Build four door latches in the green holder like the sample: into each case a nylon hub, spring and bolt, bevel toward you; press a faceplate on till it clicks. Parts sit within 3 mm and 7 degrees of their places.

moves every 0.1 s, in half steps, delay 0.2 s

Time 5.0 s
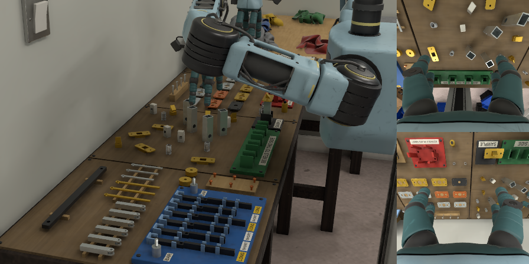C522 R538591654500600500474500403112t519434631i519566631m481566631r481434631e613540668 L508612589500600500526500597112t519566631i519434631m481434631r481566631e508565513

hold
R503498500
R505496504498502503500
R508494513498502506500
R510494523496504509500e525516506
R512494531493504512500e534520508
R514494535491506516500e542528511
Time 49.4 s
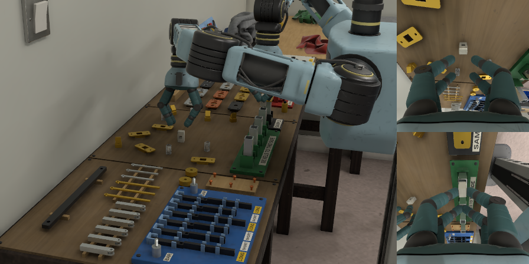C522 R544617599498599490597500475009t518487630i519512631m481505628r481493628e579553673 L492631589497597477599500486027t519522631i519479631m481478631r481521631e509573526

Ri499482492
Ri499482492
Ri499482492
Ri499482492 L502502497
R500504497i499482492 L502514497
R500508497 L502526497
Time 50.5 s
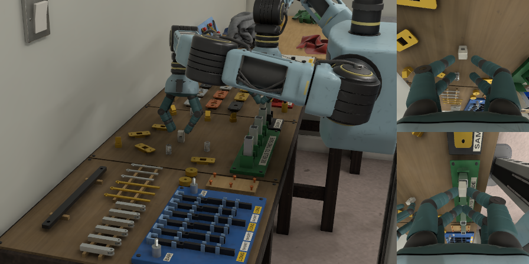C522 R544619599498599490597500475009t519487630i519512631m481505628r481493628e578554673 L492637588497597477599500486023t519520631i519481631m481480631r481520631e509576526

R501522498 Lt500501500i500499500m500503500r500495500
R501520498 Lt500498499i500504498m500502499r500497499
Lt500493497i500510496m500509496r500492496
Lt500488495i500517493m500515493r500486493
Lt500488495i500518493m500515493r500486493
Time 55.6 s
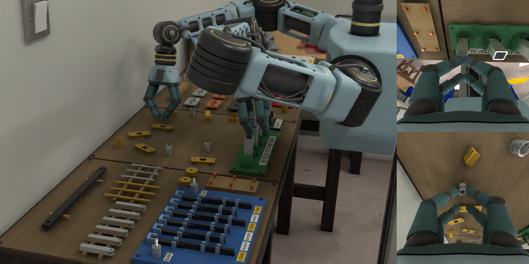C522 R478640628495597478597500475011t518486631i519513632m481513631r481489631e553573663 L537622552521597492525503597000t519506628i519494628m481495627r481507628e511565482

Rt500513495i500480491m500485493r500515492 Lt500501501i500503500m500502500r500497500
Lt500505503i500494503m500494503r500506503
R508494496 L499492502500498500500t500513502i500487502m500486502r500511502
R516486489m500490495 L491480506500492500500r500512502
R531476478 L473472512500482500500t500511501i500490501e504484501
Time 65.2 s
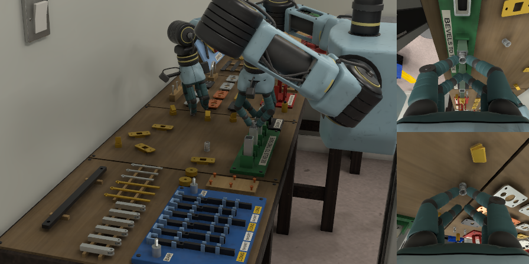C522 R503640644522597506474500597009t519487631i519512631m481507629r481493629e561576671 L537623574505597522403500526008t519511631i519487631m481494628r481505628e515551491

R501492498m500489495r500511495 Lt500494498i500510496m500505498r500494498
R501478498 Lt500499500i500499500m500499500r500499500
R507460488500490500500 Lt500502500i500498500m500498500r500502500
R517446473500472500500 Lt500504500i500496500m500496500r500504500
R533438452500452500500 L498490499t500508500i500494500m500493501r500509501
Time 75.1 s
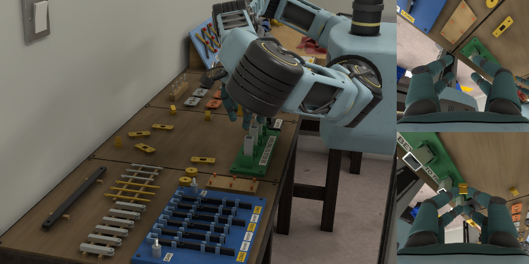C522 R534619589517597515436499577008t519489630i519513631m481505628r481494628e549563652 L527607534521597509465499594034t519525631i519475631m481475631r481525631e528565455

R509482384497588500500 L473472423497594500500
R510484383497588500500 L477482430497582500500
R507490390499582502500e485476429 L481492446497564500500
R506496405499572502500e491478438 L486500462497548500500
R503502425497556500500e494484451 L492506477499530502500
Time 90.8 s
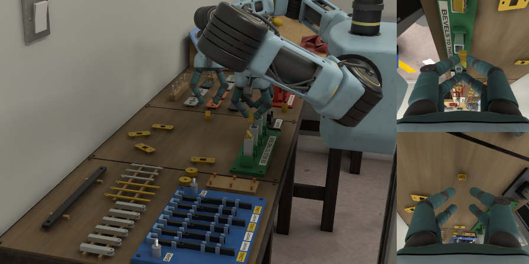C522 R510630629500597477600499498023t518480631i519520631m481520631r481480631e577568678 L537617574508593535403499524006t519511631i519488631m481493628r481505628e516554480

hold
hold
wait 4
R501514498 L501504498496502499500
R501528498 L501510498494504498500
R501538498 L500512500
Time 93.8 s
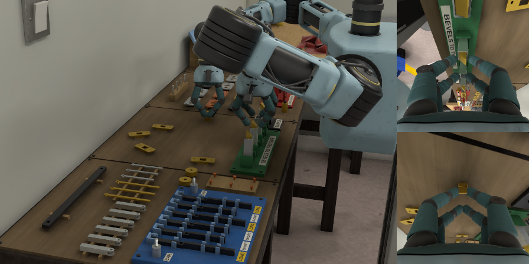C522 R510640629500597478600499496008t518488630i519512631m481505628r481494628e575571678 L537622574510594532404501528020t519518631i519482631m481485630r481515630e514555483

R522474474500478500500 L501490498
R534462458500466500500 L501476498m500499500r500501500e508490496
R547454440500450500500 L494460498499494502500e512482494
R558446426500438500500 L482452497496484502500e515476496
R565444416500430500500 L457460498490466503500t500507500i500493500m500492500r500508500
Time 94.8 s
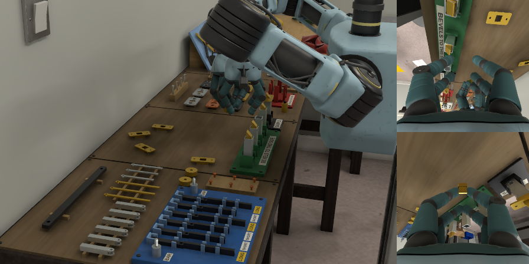C522 R528624607513598482581500559008t518488630i519512631m481505628r481494628e570563673 L524615574501597524400502496033t519525631i519475631m481475631r481525631e517550486

R566464417498426499500 L366530510481442498500
R558474429500434497500 L366534510484446498500
R546486445498448499500e462482457 L366538510485450496500e479526569
R533498459498462499500 L367544511488452496500
R522506474498476499500 L380546510491458496500
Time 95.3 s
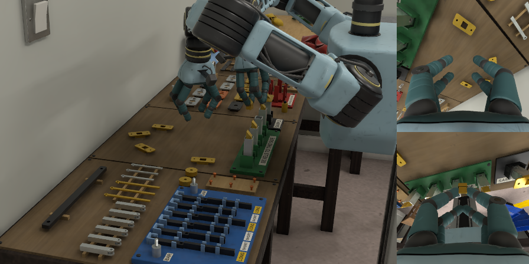C522 R541616590520598492539499592008t518488630i519512631m481505628r481494628e560558663 L495621575497600508411501453034t519525631i519475631m481474631r481526631e512553499

R514508485 L398548509492466497500
R506506492500494500500 L425546507494476498500
L452542504496484499500
L474532501
R503500500 L490522500
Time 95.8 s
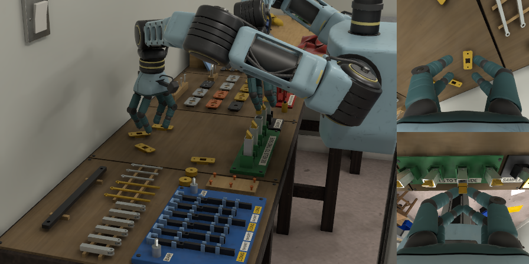C522 R545617586522597495525499597008t518488630i519512631m481505628r481494628e558557660 L473631577500600500427501432034t519525631i519475631m481474631r481526631e509562511

hold
L500506500
hold
hold
hold
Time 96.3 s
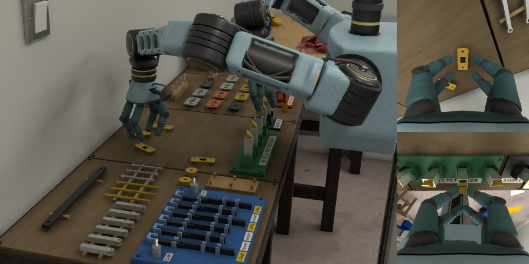C522 R545617586522597495525499597008t518488630i519512631m481505628r481494628e558557660 L470634577500600500428500430034t519525631i519475631m481474631r481526631e508564513

hold
R501504498 L502514497
R501508498 L502528497
R501510498 L501538498
R501510498 L503538500
R503508500 L503530500
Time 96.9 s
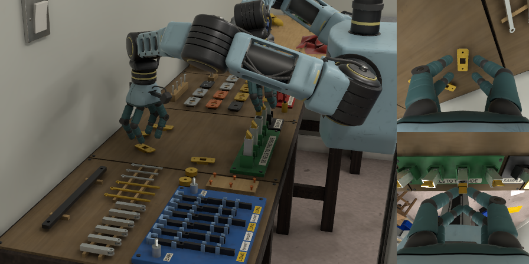C522 R545618586522597495525500597008t518488630i519512631m481505628r481494628e557557660 L470637577500600500428500430034t519525631i519475631m481474631r481526631e508565513

R503510500 L503522500t500494500i500507500m500506500r500494500
R503514500 Lt500495500i500504500m500505500r500495500
R501518498 Lt500496499i500508498m500507498r500493498
R501516498 Lt500496500i500505500m500504500r500496500
Lt500496500i500505500m500505500r500495500
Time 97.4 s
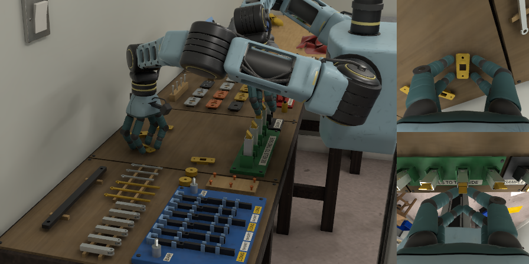C522 R545621586522597495525499597008t518488630i519512631m481505628r481494628e557559660 L470643577500600500428500430026t519521631i519479631m481478631r481522631e507568513

Lm500503501r500497501
Lt500499500i500502500m500501500r500499500
Lt500495498i500509496m500507497r500493497
Lt500491496i500516493m500514494r500486494
Lt500490496i500517493m500515494r500485494
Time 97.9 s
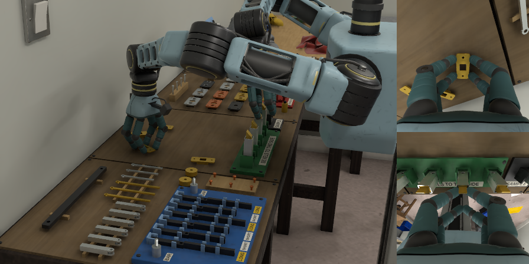C522 R545623586522597495525499597008t518488630i519512631m481505628r481494628e556559660 L470643577500600500428500430021t519519631i519482632m481481631r481519631e507568513

Lt500496499i500508498m500506498r500494498
R500500500 Lt500499501m500502500r500497500
Lt500498500i500505499m500504499r500496499
Li500506498m500505499r500494499
Lt500497499i500508497m500506498r500493498
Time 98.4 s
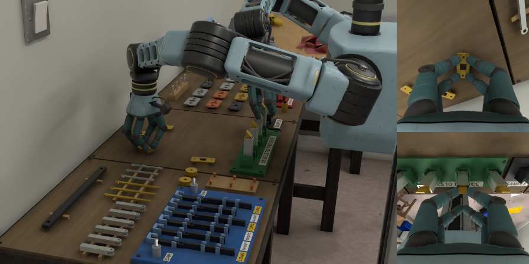C522 R545623586522597495525500597008t518488630i519512631m481505628r481494628e556559660 L470642577500600500428500430008t519513629i519489629m481488628r481513629e507567513

Lt500496498i500509496m500508497r500492497
Lt500495498i500510496m500509496r500491496
Lt500494498i500511495m500510496r500489495
Rt500505498i500490496m500495498r500505498 Li500512495m500511495r500488495
R500498500t500499500i500499500m500499500r500499500
Rt500498500i500502500m500502500r500498500
Rt500496500i500504500m500504500r500496500
Rt500495500i500506500m500508501r500493501
Rt500495500m500509501r500492501
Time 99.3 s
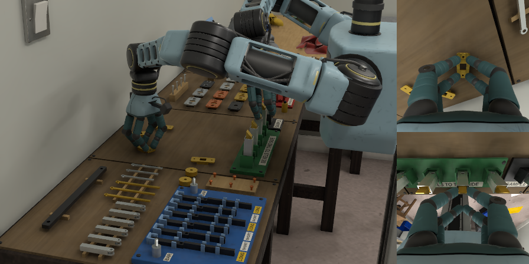C522 R545623586522597495525500597012t518486631i519514631m481507629r481492629e556559660 L470642577500600500428500430008t519513629i519488629m481488629r481512629e507567513

Rt500497500m500508502r500492502
Rt500499500m500506501
Rm500504501r500496501 L507502498
L512494497502504501500
R501492498 L531482495503512502500
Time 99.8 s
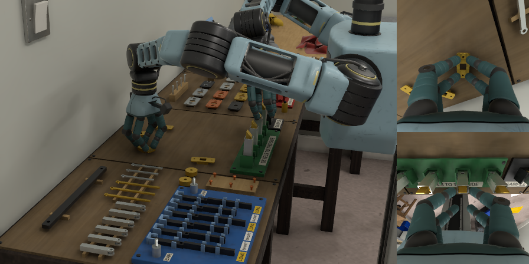C522 R545623586522597495525500597023t518481631i519519631m481517630r481483631e556559660 L470642577500600500428500430008t519513629i519488629m481488629r481512629e507567513

R503476500 L556464492506524505500
R492462504500500503500 L584448488508536506500
R472456517501500506500 L610438487510548507500
R443468533503500510500t500494500i500506499m500507500r500493500 L625436483512556507500
R414490546503498512500e509504512 L633436482514560505500
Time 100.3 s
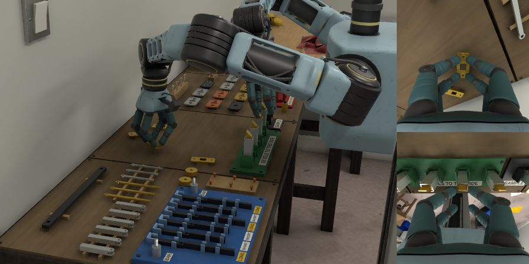C522 R543618586521598495525500597023t518481631i519519631m481518631r481482631e558558661 L480637576497600504419500442008t519513629i519489629m481488629r481512629e509559504

R395510554505498514500e499510504 L634438480515560504500e528462429
R387522555505498514500i500503500e492516501 L636440479515560504500
R382528554505498514500e485520496 L637442477514562501500
R382532552505498514500e480520490 L638446475516562499500
R382536552505498514500 L630456477514560498500
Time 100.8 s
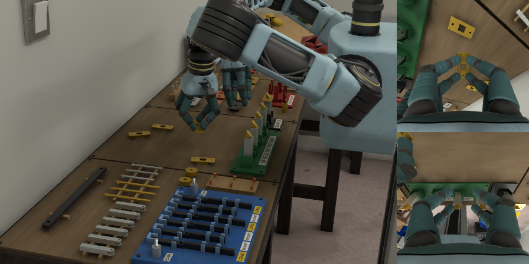C522 R524618596513599497524500597034t518475631i519525631m481525631r481475631e558560662 L508623573496599516402499481008t519513629i519489629m481488629r481513629e515551488

R380536550503498512500 L614466478512552497500
R380540550503498512500 L590480482510542497500
R380542550503498512500 L567492487507530498500
R391542546503498512500 L545502493505520496500
R407540538 L525508496
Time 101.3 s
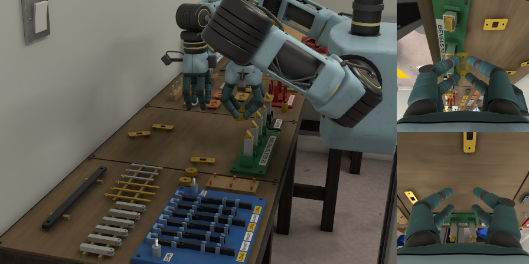C522 R500625606507600498523500597035t518475631i519525631m481525631r481475631e553565659 L530616569503597525401499517008t519513629i519489629m481488629r481513629e518551481

R429534529503500510500
R450530520 L507504498
R469522512
R484516505
R493510502
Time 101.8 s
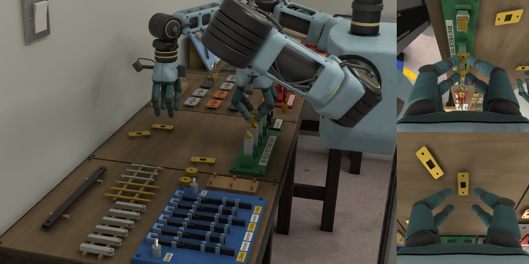C522 R481633614501600500523500597035t518475631i519525631m481525631r481475631e546571652 L536617568507596527403500525008t519513629i519489629m481488629r481513629e518552479

hold
hold
hold
hold
hold
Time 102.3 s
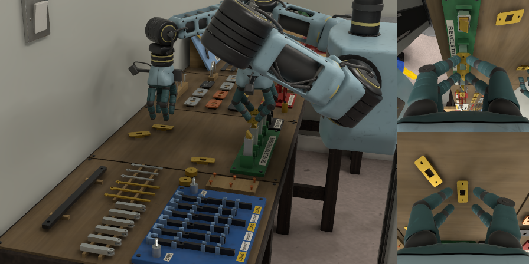C522 R479635615500600500523500597035t518475631i519525631m481525631r481475631e545572652 L536617568507596527403500525008t519513629i519489629m481488629r481513629e518552479

hold
hold
L502500501
hold
hold
L502498501
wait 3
R503514500 L503508500500502500500
R503528500 L503514500
R503536500 L503518500
R503536500 L502514501
R501530498 L503510502
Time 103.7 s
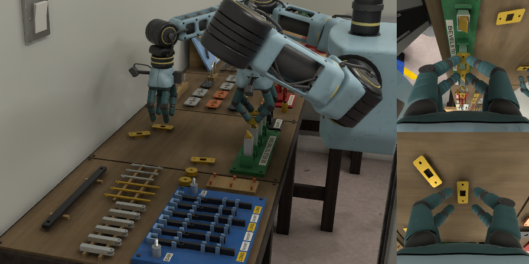C522 R479637615500600500523500597035t518475631i519525631m481525631r481475631e545573652 L536618568507596527403500526008t519513629i519489629m481488629r481513629e517552480

R503522500t500505500i500495500m500495500r500505500 L503504502
R503512500t500511500i500488500m500489500r500511500 L504500505499500502500
Rt500511500m500489500r500511500 L502500507496500502500
Rt500503499i500495499m500495499r500505499 L504500508486500505500
Rt500505497i500490496m500490496r500510496 L504500508475500506500
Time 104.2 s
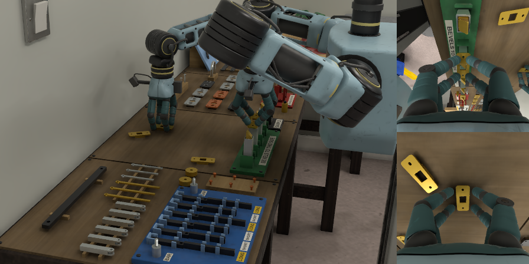C522 R479643615500600500523500597023t518481631i519520631m481520631r481480631e545576652 L536620569507596526403500526008t519513629i519489629m481488629r481513629e517552482

Rt500509496i500483493m500484493r500516493 L504500508468500509500
L504502505466500509500
Rt500504499i500493498m500493498r500507498 L505504504471500509500
Rt500502500i500496499m500496499r500505499 L503504502478500506500
Ri500495499m500494499r500506499
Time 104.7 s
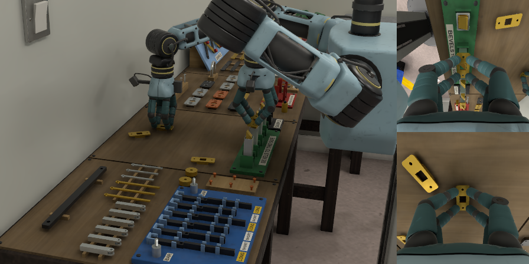C522 R479643615500600500523500597008t518487628i519512629m481512628r481487629e545575652 L537620570503599510403500526008t519513629i519489629m481488629r481513629e516548493

Rt500503500i500493498m500493498r500508498
Rt500504499i500492497m500492497r500509497 L501500498
Rt500505498i500491496m500491496r500510496
Ri500489495m500489495r500511495
Rt500506498m500488495r500512495
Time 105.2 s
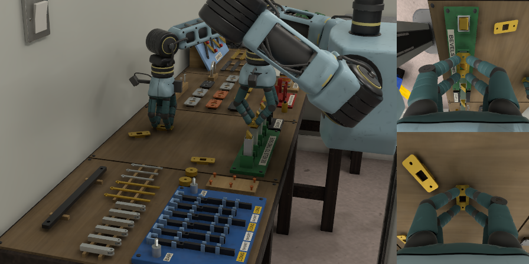C522 R479642615500600500523500597008t518487629i519512629m481512629r481488629e545575652 L537621570500600500403500526008t519513629i519489629m481488629r481513629e517546499

hold
L500502500
L500508500
L501514498
L501516498
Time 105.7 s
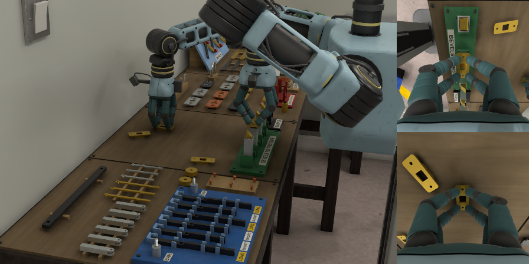C522 R479642615500600500523500597008t518487629i519512629m481512629r481488629e545575652 L537621570500600500403500526008t519513629i519489629m481488629r481513629e517546499

L501516498
L502518501
L502522501
L502526501e499502512
L502526501
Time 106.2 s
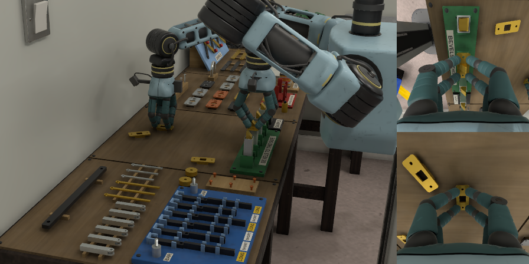C522 R479642615500600500523500597008t518487629i519512629m481512629r481488629e545575652 L537623570500600500403499526008t519513629i519489629m481488629r481513629e516546500

L502526501498500499500
L500520500
L500510500
L502502501
L502494501
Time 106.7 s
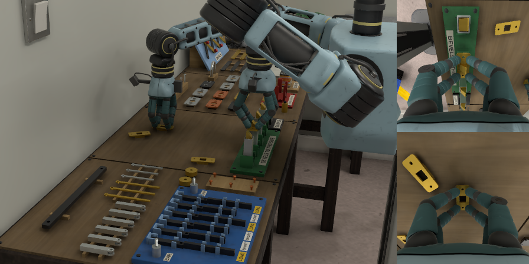C522 R479642615500600500523500597008t518487629i519512629m481512629r481488629e545576652 L537624570499600500403499526008t519513629i519489629m481488628r481513629e517546500

L502490501
hold
hold
hold
hold
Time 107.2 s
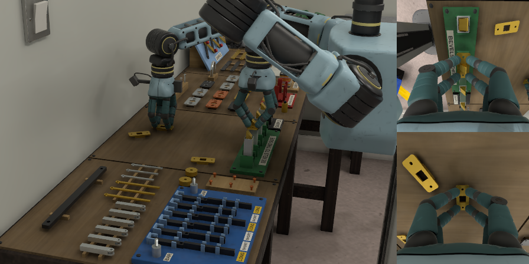C522 R479642615500600500523500597008t518487629i519512629m481512629r481488629e545575652 L537623570500600499403500526008t519513629i519489629m481488629r481513629e517546500

R508500499500496500500 L503502500
R517492498500490497500 L503506500r500488495
R540476493499474494500 Lt500498499i500506497m500505498r500494497
R564460491500460493500e524474528 Lt500506501i500495501m500495501r500505501
R590448487500444490500e534468538 L503500500t500512502i500487502m500487502r500512502
R605444486501434488500e537466537 Lt500513502i500484502m500485502r500514502
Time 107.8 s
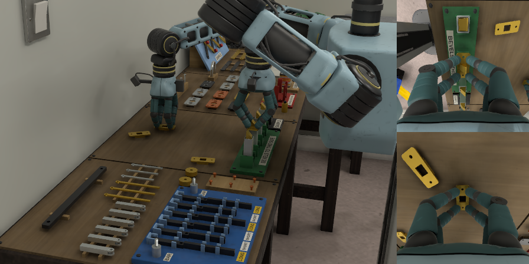C522 R481641614501600500517500599008t518487629i519512629m481512629r481488629e546575653 L537623570500600500403500526008t519513629i519489629m481488629r481513629e517546500

R613444482501428486500e537470535 Li500488501m500489502r500511501
R614444480504426485500e534470528 L501498498t500503500r500505500
R616446479505424484500 L500484497500502500500i500498500
R616448479506422485500 L496470492500506500500
R614450478508422486500 L484456478502520501500
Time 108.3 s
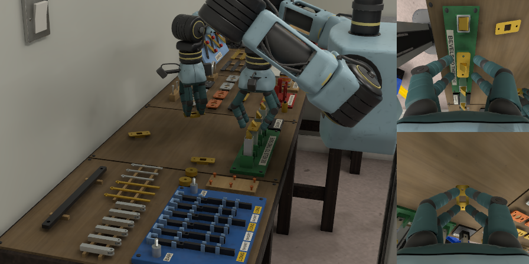C522 R505629611508600504466499594008t518487629i519512629m481512629r481488629e555566662 L537623570500600500403500526035t519526631i519474631m481475631r481525631e517546500

R615452476510422487500 L469454465500536500500
R615454473511422488500 L453464450500556500500
R612460474511424488500e509470492 L440482443500572500500
R601470475513432490500 L433502445499582502500
R586480479512442491500 L432518454499588502500
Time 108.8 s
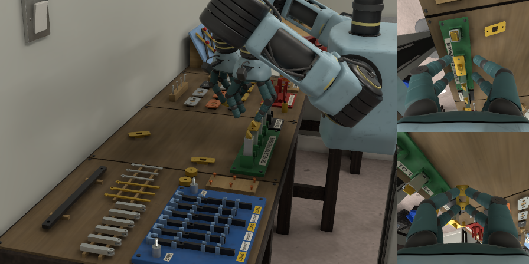C522 R529619606511598516420499560008t518487629i519512629m481512629r481488629e559561664 L531615564500600500412500548035t519525631i519474631m481475631r481525631e517549488

R564490485508456493500 L434530468499590502500
R544500491505470496500 L436542482499592502500e486544479
R528506493502482497500 L437552498499590502500e482540497
R515508496 L442558511500588503500e479538512
L450558520500576503500
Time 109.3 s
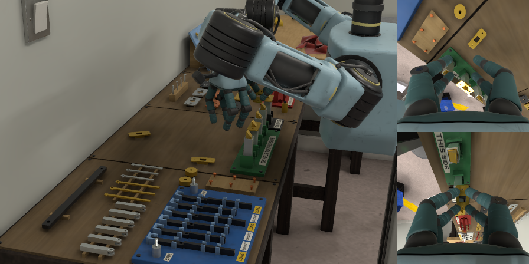C522 R544616602507596526404499528008t518487629i519512629m481512629r481487629e559558662 L516620556501600500459500591035t519525631i519474631m481475631r481525631e514559480

L463556523500562503500
R503500500 L474548521502544501500
L485538516502530501500
L493526510
L499518504
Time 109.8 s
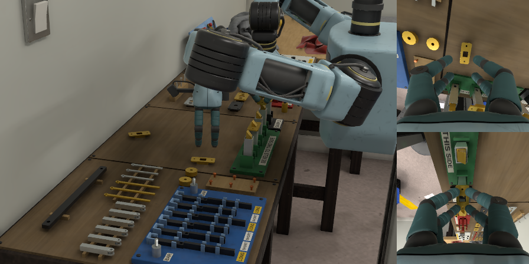C522 R545617602507596526403500526008t518487629i519512629m481512629r481487629e558558662 L507632560501600500506500600035t519525631i519474631m481475631r481525631e510566485

hold
hold
hold
hold
hold
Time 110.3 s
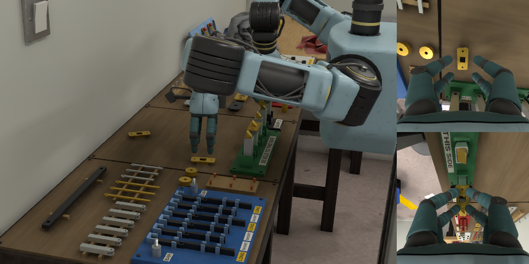C522 R545617602507596526403500526008t518487629i519512629m481512629r481487629e558558662 L506635561500600501511499599035t519525631i519474631m481475631r481525631e509567485

R501508498 L501514498500502500500
R501514498502502501500 L501528498
R501518498 L501538498
R503514500 L503538500
R503508502 L503530500
R503504502 L503522500t500494500i500505500m500506500r500495500
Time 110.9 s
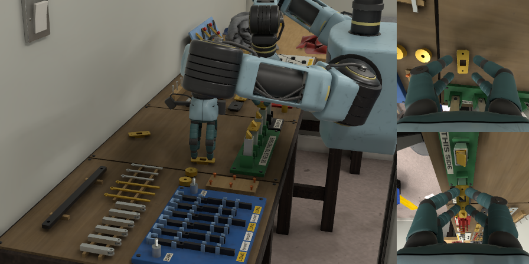C522 R545619602507596527404500527008t518487629i519512629m481512629r481488629e557559661 L506640561500600500512500599035t519525631i519474631m481475631r481525631e508569486

R504502505 Lt500488500i500511500m500512500r500489500
R505500506496500502500 Li500511500r500489500
R504500508485500504500 Lt500498500i500504500m500504499r500497500
R504500508475500506500 Lt500497498i500508497m500508496r500493497
R502502507467500508500 Li500507497m500507497
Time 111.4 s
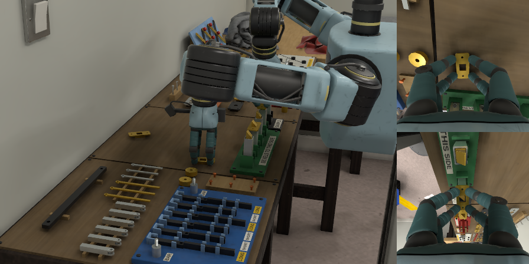C522 R545620603506596526404499527008t518487629i519512629m481512629r481488629e558559662 L506643561500600501512499599020t519517631i519481631m481482632r481519631e508571486

R504502505466500509500
R503502502471500509500 Li500505499m500505499r500495499
R504502501480500507500 Li500504499r500497500
R503502500488500503500
Lm500505498r500497499
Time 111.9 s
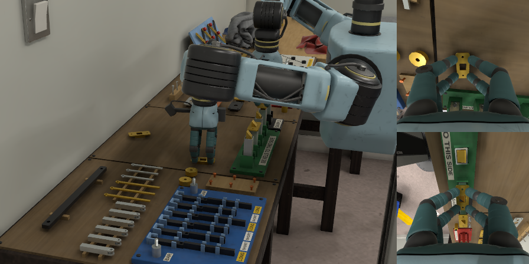C522 R545621604500600503404499527008t518487629i519512629m481512629r481488629e570566674 L506643561500600500512499599016t519516630i519484630m481485630r481515630e508571486

hold
Lt500497499i500506498m500506498r500495498
Lt500496499i500507498m500507498r500494498
Lt500496499i500508497m500507498r500493498
R500502500 Lt500496499i500508498m500507498r500493498
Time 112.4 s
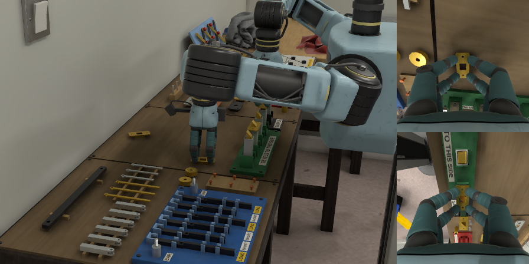C522 R545621604500600500404500527008t518487629i519512629m481512629r481487629e571567675 L506643561500600500512500599013t519514629i519485630m481487629r481514629e508571486

R500508500 Lt500496499i500507498m500508497r500492498
R501514498 Lt500496499i500509497m500510497r500491497
R501514498 Lt500495498i500510496m500511496r500490496
R501516498 Lt500494498i500511495m500512495r500489495
R500518500e500502500 Li500512495m500513495r500488495
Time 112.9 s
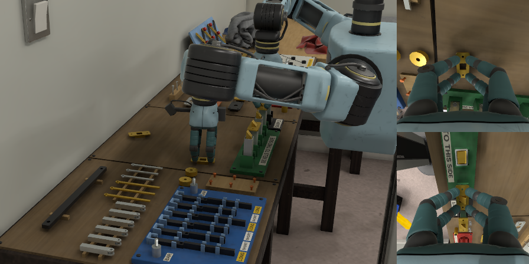C522 R545623603500600500404500527008t518487629i519512629m481512629r481488629e571568675 L506642561500600500512500599008t519512629i519488629m481488629r481513629e508570486

R503520500
R502526501
R502526501
hold
R499500502500500500500 L499500502
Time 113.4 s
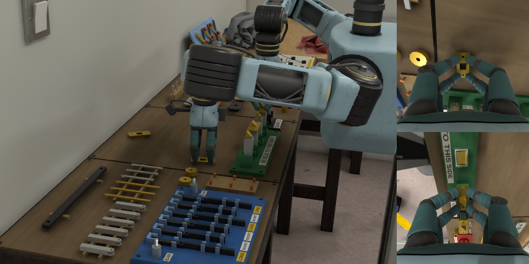C522 R545624603499600500404499527008t518488629i519512629m481512629r481488629e571568675 L506642561500600501512499599008t519512629i519488629m481489629r481513629e508571486

hold
hold
hold
hold
R503496500
R503492500
